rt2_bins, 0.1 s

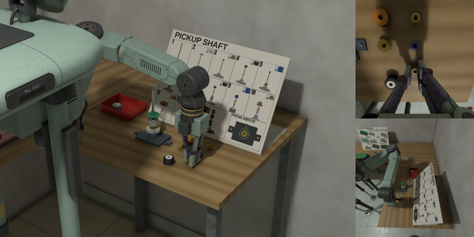R 546 -194 23, 0 0 -100, 1 -100 0, 12. Base. Camera -683 -969 953, 73 49 -48, 56 -83 1

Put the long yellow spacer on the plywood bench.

0 128 128 128 128 128 128 255 128 128 128
